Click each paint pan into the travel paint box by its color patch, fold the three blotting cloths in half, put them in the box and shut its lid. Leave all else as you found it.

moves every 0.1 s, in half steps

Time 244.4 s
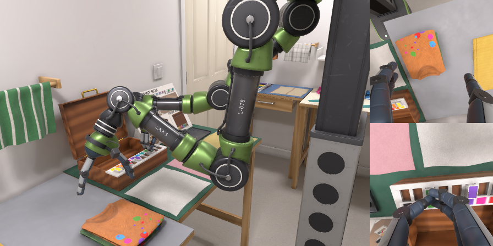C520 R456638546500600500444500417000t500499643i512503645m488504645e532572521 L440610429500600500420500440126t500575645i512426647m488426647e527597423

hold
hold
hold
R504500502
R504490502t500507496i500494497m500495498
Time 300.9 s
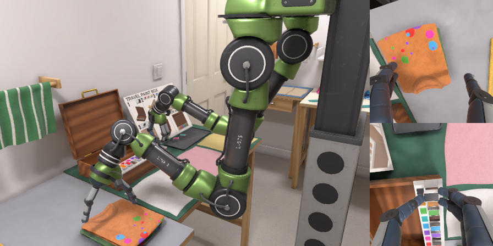C520 R464635559500600500584500446024t500479645i512521646m488520647e556611526 L440633430500600500420500440126t500575645i512426647m488426647e527620423

R500522494
R503520500
R503514500
hold
hold
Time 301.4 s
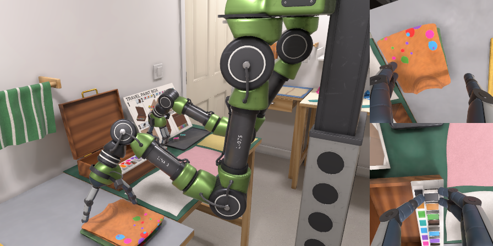C520 R464639559500600500585500447024t500479645i512521646m488520647e557611525 L440633430500600500420500440126t500575645i512426647m488426647e527620423

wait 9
R503500500
R503502500
R503504500
R501504499
R501504499
R501504499
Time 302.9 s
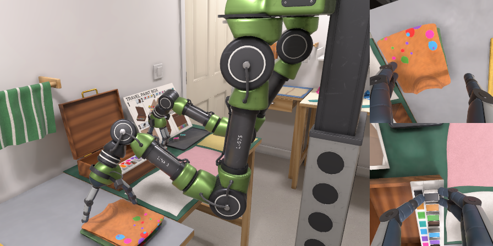C520 R464639559500600500585500447024t500479645i512521646m488520647e558611525 L440633430500600500420500440126t500575645i512426647m488426647e527620423

R503504500
R503504500
R503504500
R503506500
hold
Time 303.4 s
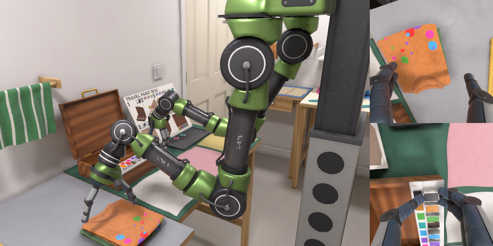C520 R464641559500600500585500447024t500479645i512521646m488520646e558612525 L440633430500600500420500440126t500575645i512426647m488426647e527620423

R503504500
R503506500
hold
hold
R501500501
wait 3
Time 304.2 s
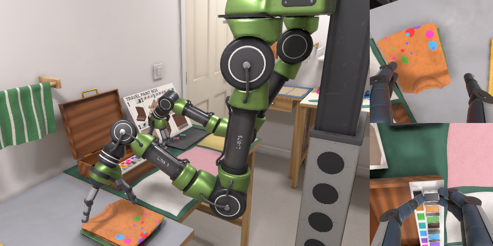C520 R464641559500600500585500447024t500479645i512521646m488520646e558612525 L440633430500600500420500440126t500575645i512426647m488426647e527620423

R503500500
hold
Rt500508498i500493498m500492498
Rt500501500i500499500m500499500
Rt500499500i500501500m500501500
Rt500498500i500503500m500503500
Rt500498500i500503500m500503500
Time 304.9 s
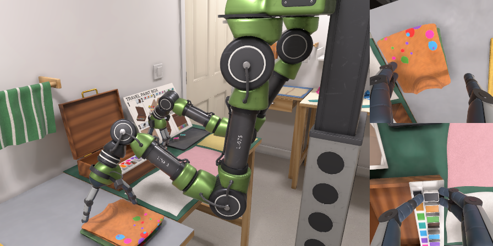C520 R464641559500600500585500447028t500477645i512522646m488521646e558612525 L440633430500600500420500440126t500575645i512426647m488426647e527620423

hold
Rm500502500
Rt500499499
R503496500i500502500m500502500
R503488500
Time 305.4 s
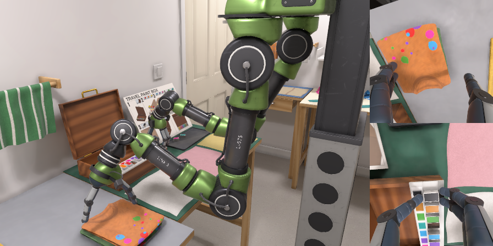C520 R464640559500600500585500447032t500475644i512524646m488523646e558612525 L440633430500600500420500440126t500575645i512426647m488426647e527620423

R503480500501502501500t500501500
R503476500500504503500t500500501m500502500
R503480500499506501500t500499501i500499500m500501500
hold
hold
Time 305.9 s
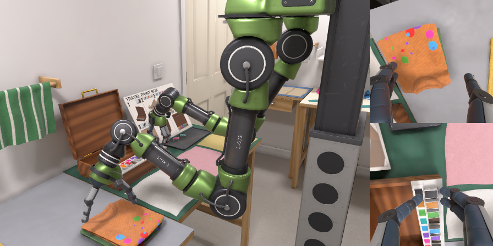C520 R465637559499600500583500445033t500475645i512525646m488525646e557611525 L440633430500600500420500440126t500575645i512426647m488426647e527620423

hold
hold
Rt500507500i500493500m500493500
Rt500511500i500489500m500489500
Rt500511500i500489500m500489500
Rt500501500i500499500m500499500
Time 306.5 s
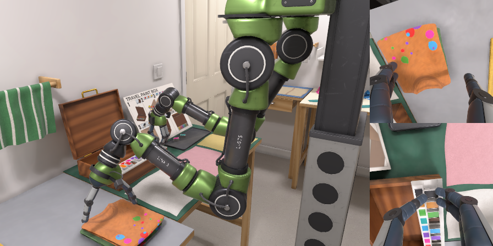C520 R465637559499600500583500445013t500485645i512515646m488515646e557611525 L440633430500600500420500440126t500575645i512426647m488426647e527620423

Rt500506498i500495499m500495499
Rt500502500i500499500m500498500
Rt500507498i500495499m500495499
Rt500510496i500492497m500492497
Rt500499500i500500501m500501500
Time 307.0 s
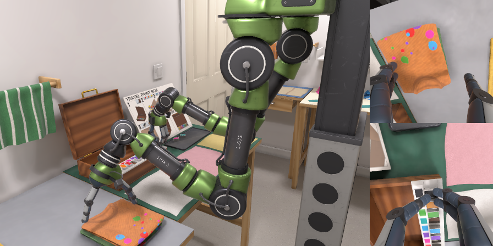C520 R465637559499600500583500445000t500492642i512509645m488510645e557611525 L440633430500600500420500440126t500575645i512426647m488426647e527620423

Rt500502499i500497499m500497499
Rt500495503i500502502m500502502
Rt500500501i500499500m500500501
Rt500506498i500495498m500496499
Rt500499500i500499500m500500501
Rt500497502i500502501
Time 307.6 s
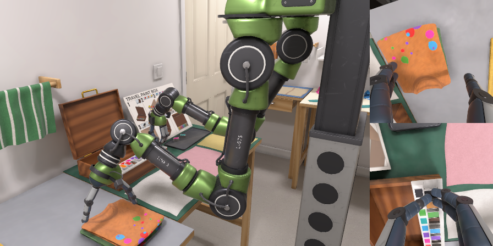C520 R465637559499600500583500445000t500492643i512508645m488509645e557611525 L440633430500600500420500440126t500575645i512426647m488426647e527620423

hold
hold
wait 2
R503500500
R503504500
R503506500
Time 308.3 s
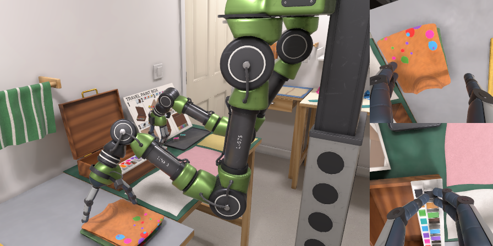C520 R465637559500600500583500445006t500488646i512511646m488511647e557611525 L440633430500600500420500440126t500575645i512426647m488426647e527620423

R503506500
R501506499
R501510499
R503512500
R503514500
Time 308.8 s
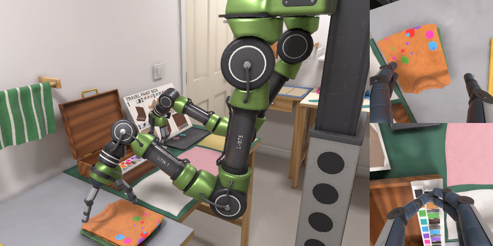C520 R464638559499600500583501445006t500488646i512511646m488511647e557611525 L440633429500600500420500440126t500575645i512426647m488426647e527620423

R503516500
R503518500
R503520500
R503520500
R504524499
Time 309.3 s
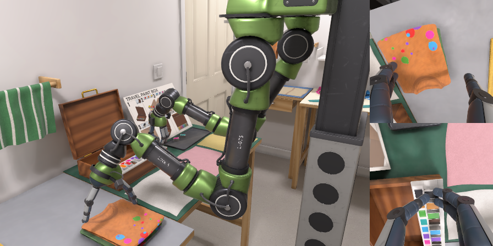C520 R464638559499600500583501445006t500488645i512511646m488511646e557611525 L440633429500600500420500440126t500575645i512426647m488426647e527620423

R504526499
R501500501500500500500t500499500
R503500500
Ri500500501
Rm500499500
Ri500499501
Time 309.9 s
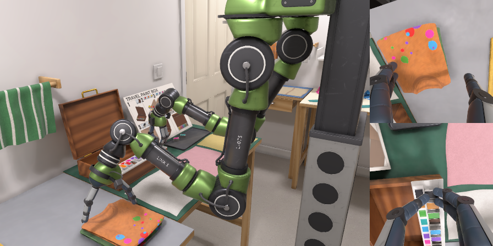C520 R464638559499600500583501445007t500488645i512511647m488512647e558612525 L440633430500600500420500440126t500575645i512426647m488426647e527620423

hold
R503498500t500493500i500507500m500506500
R503486500t500485500i500519500m500515500
R505478509501504499500t500485500i500522499m500515500
R513476534500510500500t500490500i500515499m500511500
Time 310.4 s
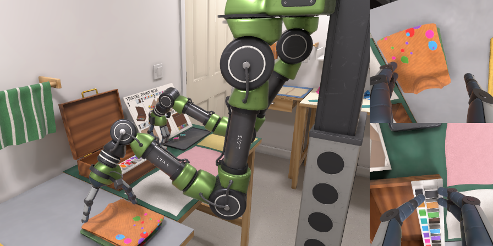C520 R465636559499600500583501444030t500476645i512524647m488522647e557611525 L440633430500600500420500440126t500575645i512426647m488426647e527620423

R520484555500518500500i500504500
R522492559500530500500i500498500
R519496553500540500500
R515498543500546500500
R514498539500548500500
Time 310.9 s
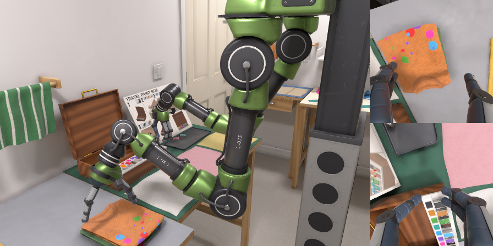C520 R468635570499600500570501428038t500472645i512528646m488527647e556610528 L440633430500600500420500440126t500575645i512426647m488426647e527620423

R514498536501548499500
R514498539501546499500
R514500539501546499500
R514502539500548500500
R514504539500548500500
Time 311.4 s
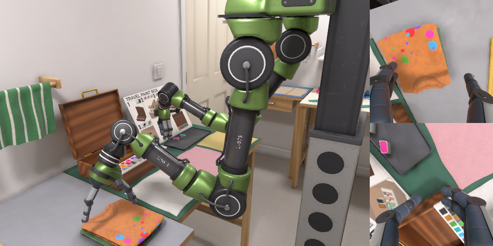C520 R471635577500600500542500409038t500472645i512527646m488527647e553609530 L440633430500600500420500440126t500575645i512426647m488426647e527620423

R514504539500548500500
R514506539500548500500
R514508536501548499500
R513510537503548500500
R515512537501546499500
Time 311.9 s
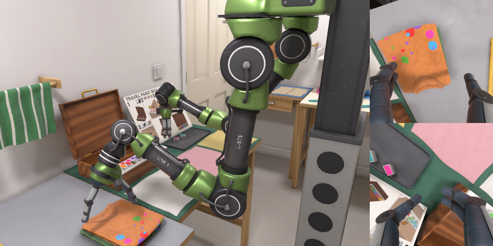C520 R473636585500600500508500400038t500472645i512527646m488527647e550606534 L440633430500600500420500440126t500575645i512426647m488426647e527620423

R514514539500546500500
R514514539500546500500
R514516539500548500500
R515516537500548500500
R514516536500548500500
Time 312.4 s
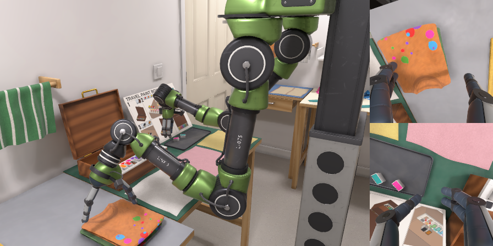C520 R475639592500600500478500402038t500472645i512527646m488527647e547603538 L440633430500600500420500440126t500575645i512426647m488426647e527620423

R514516536500548500500
R514514539500548500500
R514516539501548499500
R514516539501546499500
R515516537500546500500
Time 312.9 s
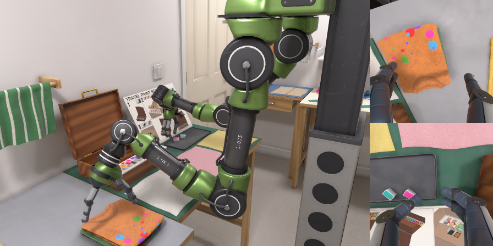C520 R478643601501600500444501417038t500472645i512527646m488527647e543598544 L440633430500600500420500440126t500575645i512426647m488426647e527620423

R513514537501546501500
R514514536500548500500
R514514536500548500500
R514512539500548500500
R514510539500548500500
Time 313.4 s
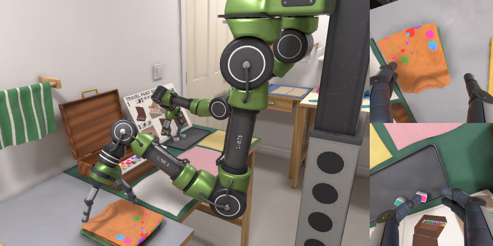C520 R480646608501600500422501438038t500472645i512527646m488527647e539591551 L440633430500600500420500440126t500575645i512426647m488426647e527620423

R514508539500548500500
R513508537500548500500
R514510533500542500500
R511518520
R508522509
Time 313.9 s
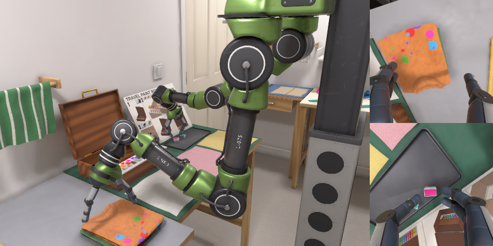C520 R483649616501600500405501468038t500472645i512527646m488527647e535582559 L440633430500600500420500440126t500575645i512426647m488426647e527620423

R504518502
R501508499
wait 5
R503498497
hold
hold
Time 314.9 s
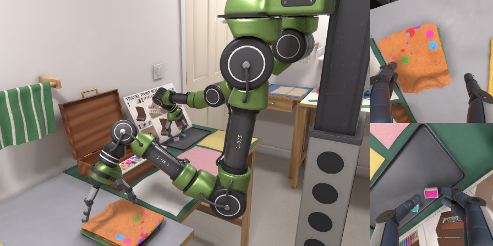C520 R483652617501600500405501469038t500472645i512527646m488527647e534581560 L440633430500600500420500440126t500575645i512426647m488426647e527620423

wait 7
R501502499501502501500
R503506500
R503510500
R503512500
R503510500
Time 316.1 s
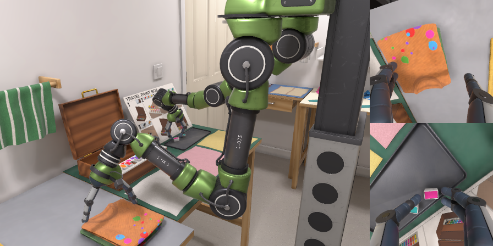C520 R483654617500600500405500470038t500472645i512527646m488527647e534581560 L440633430500600500420500440126t500575645i512426647m488426647e527620423

R503508500
R503506500
R501506499
hold
hold
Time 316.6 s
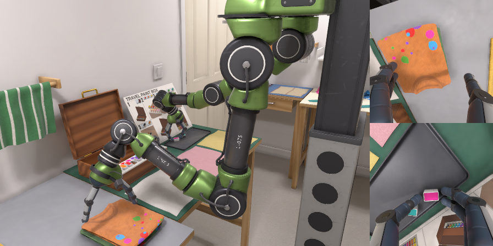C520 R483655617500600500405500470038t500472645i512527646m488527647e533579560 L440633430500600500420500440126t500575645i512426647m488426647e527620423

hold
hold
Rm500501500
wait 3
Rt500501500
Rt500505500i500495500m500496500
R504500499
Rt500505500m500496500
Rt500505500i500495500m500496500
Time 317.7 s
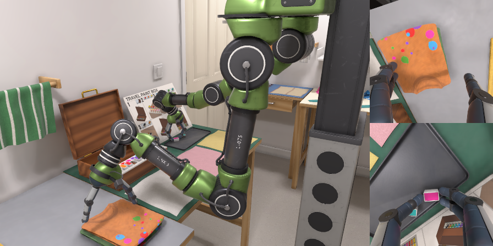C520 R483656617500600500405500470029t500477645i512523646m488523646e533579560 L440633430500600500420500440126t500575645i512426647m488426647e527620423

Rt500505500i500495500m500496500
Rt500499500i500501500m500496500
Rt500501499i500499499m500500501
Rt500508497i500494498m500496499
Rt500515495i500489497m500492497
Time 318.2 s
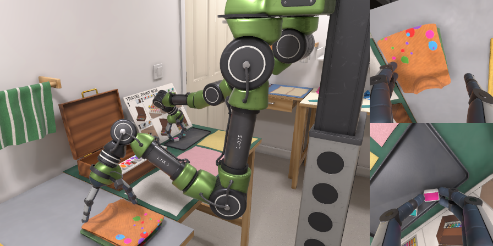C520 R483655617500600500405500470026t500479645i512522646m488522647e533579560 L440633430500600500420500440126t500575645i512426647m488426647e527620423

Rt500517494i500487496m500488496
Ri500487496
Rt500514495
Ri500486496
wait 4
R503492497
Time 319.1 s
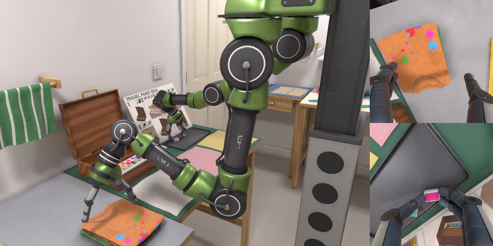C520 R483656617500600500405500470024t500481645i512522646m488521646e533579560 L440633430500600500420500440126t500575645i512426647m488426647e527620423

R503484497
R503474497t500511496i500488496m500490497
R502468496500496500500t500509497i500490497m500492498
R494460476500484500500
R483454453500470500500
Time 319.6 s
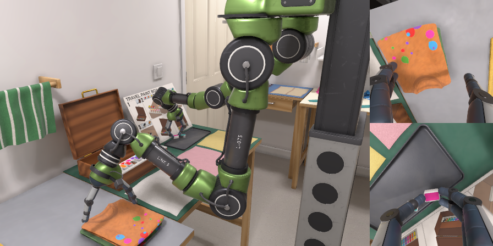C520 R482650615500600500406500466024t500480645i512522646m488521646e535582559 L440633430500600500420500440126t500575645i512426647m488426647e527620423

R474450434500460500500
R472450428500454500500t500511497i500489497m500491497
R470450427500452500500t500513496i500488497m500489497
R470454427500452500500t500514495i500487496m500488496
R472458428500452500500t500509497i500491497m500492498
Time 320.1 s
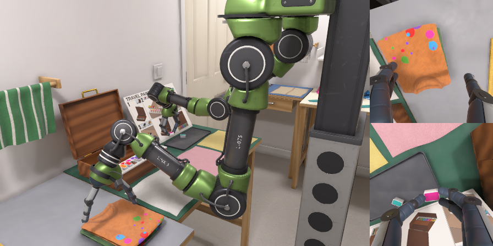C520 R476640601500600501422500437024t500480645i512521646m488521646e537592548 L440633430500600500420500440126t500575645i512426647m488426647e527620423

R472462428500452500500
R469466428500452500500
R469472428500452500500
R469478428500454500500
R472482428500454500500
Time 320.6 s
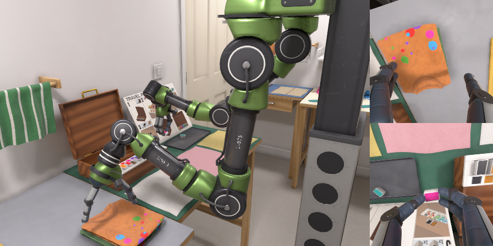C520 R469634586500600501447501415024t500480645i512522646m488521646e538597538 L440633430500600500420500440126t500575645i512426647m488426647e527620423

R472488428500452500500
R470492429500452500500
R470498429500452500500
R469498428499454501500
R470498427499452501500
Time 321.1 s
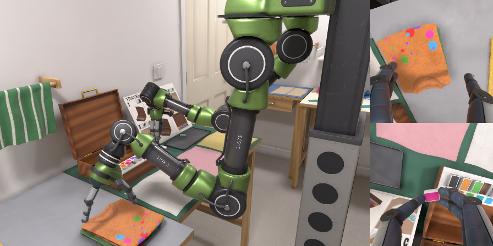C520 R462633571500600501479501402024t500480645i512522646m488521646e539600531 L440633430500600500420500440126t500575645i512426647m488426647e527620423

R470498427499452501500
R472500428500452500500
R470498429500452500500
R470498429500452500500
R470498429500452500500
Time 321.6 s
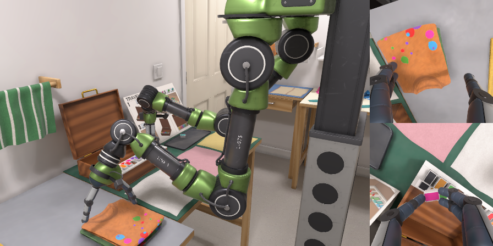C520 R456633557500600500513500401024t500480645i512522646m488521646e540601524 L440633430500600500420500440126t500575645i512426647m488426647e527620423

R470500429500454500500
R472500428499454501500
R470500429499454501500
R472498428499452501500
R470498429500452500500
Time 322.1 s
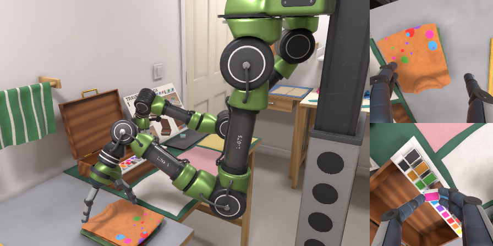C520 R449633542500600500545500411024t500480645i512522646m488521646e540602519 L440633430500600500420500440126t500575645i512426647m488426647e527620423

R470500429499452501500
R470500429499452501500
R470500429499452501500
R472500428500452500500
R473502432500454500500
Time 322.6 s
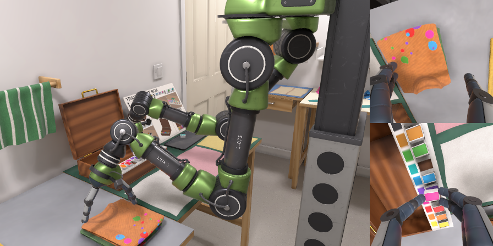C520 R442634527501600500573500431024t500480645i512522646m488521646e539601515 L440633429500600500420500440126t500575645i512426647m488426647e527620423

R482508451499468501500
R490516474
R498520491
R501520499
hold
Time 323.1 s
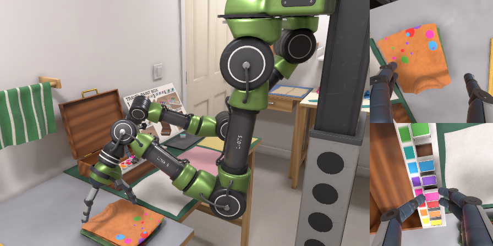C520 R440637522500600500580500440024t500480645i512522646m488521646e539601513 L440633430500600500420500440126t500575645i512426647m488426647e527620423

hold
hold
hold
hold
hold
R503500503
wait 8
Rt500508498i500490497m500507500
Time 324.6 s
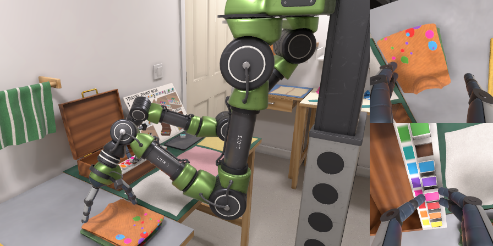C520 R440638523500600500580500440024t500480645i512522646m488521646e539601513 L440633429500600500420500440126t500575645i512426647m488426647e527620423

Rm500510501
Rm500511502
Rm500511501
Rm500509500
Rm500507499
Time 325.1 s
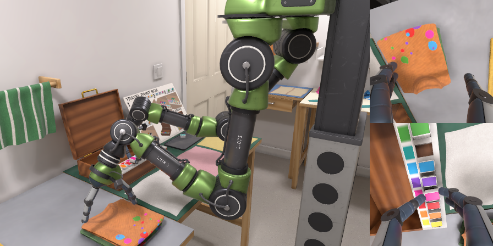C520 R440638523500600500580500440031t500481645i512522646m488536647e539601513 L440633429500600500420500440126t500575645i512426647m488426647e527620423

Rm500507499
hold
hold
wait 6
R501500501
R500502503500502500500
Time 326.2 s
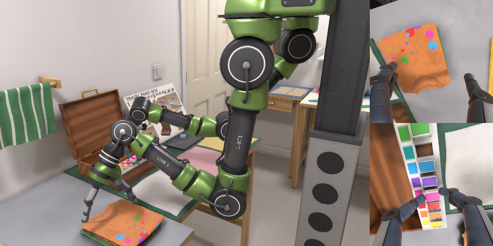C520 R440638523500600500580500440034t500481645i512522646m488542647e539601513 L440633429500600500420500440126t500575645i512426647m488426647e527620423

R500504503
R501504501
hold
hold
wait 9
R501500501
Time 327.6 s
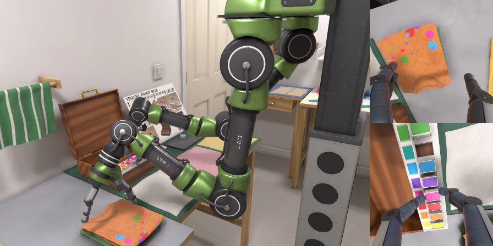C520 R440639523500600500579500439034t500481645i512522646m488542647e539601513 L440633429500600500420500440126t500575645i512426647m488426647e527620423

R501502501
hold
R503502500
R503504500
hold
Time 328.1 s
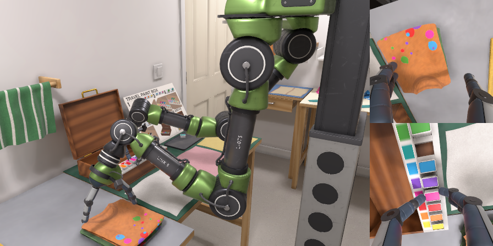C520 R440640523500600500579500439034t500481645i512522646m488542647e539601513 L440633429500600500420500440126t500575645i512426647m488426647e527620423

R503504500
R503504500
R503504500
R503504500
R503504500
R503506500
hold
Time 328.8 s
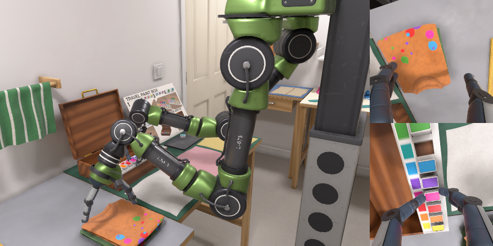C520 R440641523500600500579500439034t500481645i512522646m488542647e539601513 L440633429500600500420500440126t500575645i512426647m488426647e527620423

R503498500
hold
hold
hold
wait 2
Rt500504499i500494499m500502500
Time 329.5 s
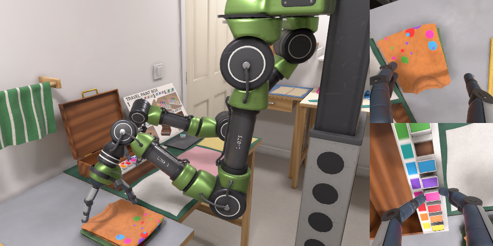C520 R440640523500600500579500439034t500481645i512522646m488542647e539601513 L440633429500600500420500440126t500575645i512426647m488426647e527620423

Rt500491500i500507500
Rt500492499
Rt500492499i500506499
Rt500492500i500505500m500501500
Rt500496501i500502500
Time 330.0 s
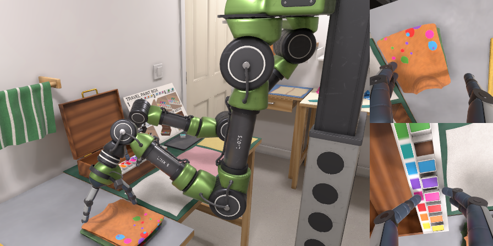C520 R440641523500600500579500439049t500470644i512529646m488543647e539601513 L440633429500600500420500440126t500575645i512426647m488426647e527620423

hold
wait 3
R504490502
R504482502
R506476500501492501500
R507478499501486501500
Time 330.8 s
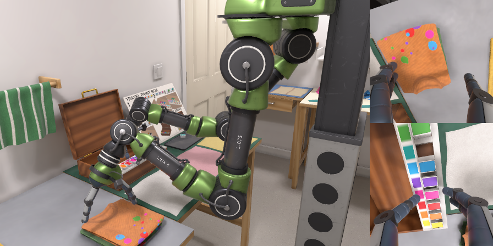C520 R440638523500600500580500440051t500469645i512530646m488544647e539601513 L440633429500600500420500440126t500575645i512426647m488426647e527620423

hold
R506492500500492500500
hold
hold
hold
Rt500504500i500497500m500496500
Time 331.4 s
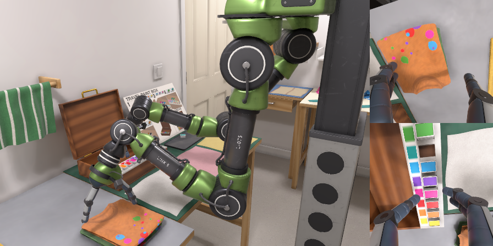C520 R440637523500600500583500444050t500469645i512530646m488544647e539602513 L440633429500600500420500440126t500575645i512426647m488426647e527620423

Rt500512500i500489500m500488500
Rm500488500
Rt500512500i500489500m500488500
Rt500510500i500489500m500488500
Rt500505500i500496500m500488500
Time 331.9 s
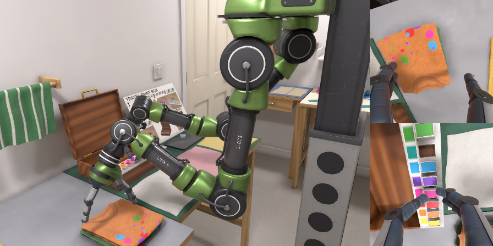C520 R440637523500600500583500444019t500485645i512515646m488527647e539602513 L440633429500600500420500440126t500575645i512426647m488426647e527620423

Rt500504500i500496500m500488500
Ri500497500m500488500
Rt500501500i500499500m500498500
Rt500506498i500496499m500498499
Rt500501500i500498500m500496500
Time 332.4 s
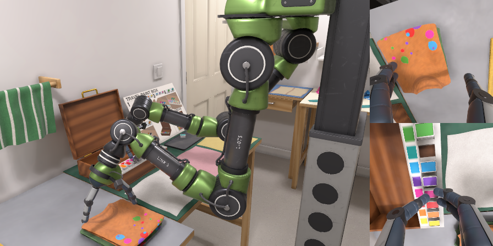C520 R440637523500600500583500444008t500490645i512512646m488517646e539602513 L440633429500600500420500440126t500575645i512426647m488426647e527620423

hold
Rt500498501
Rt500501500i500499500m500499500
Rt500499500i500500501m500497499
Rm500498500
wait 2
R503500500i500500499
R503502500
